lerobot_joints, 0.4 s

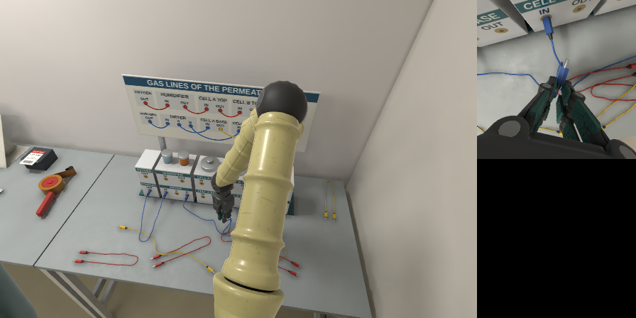R joints 129 28 3 112 -62 -24 96, 649 -380 966, 2 -3 -100, -84 -54 0, 12. Torso joints 819. Camera -8 -194 1945, 69 -25 -68, -32 -95 3
{"j1.pos": 129.0, "j2.pos": 27.9, "j3.pos": 3.0, "j4.pos": 112.4, "j5.pos": -61.8, "j6.pos": -24.0, "j7.pos": 95.7, "grip.pos": 10, "t1.pos": 818.9}

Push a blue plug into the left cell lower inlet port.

{"j1.pos": 122.6, "j2.pos": 26.6, "j3.pos": 14.2, "j4.pos": 106.0, "j5.pos": -63.8, "j6.pos": -29.6, "j7.pos": 79.5, "grip.pos": 0, "t1.pos": 818.9}
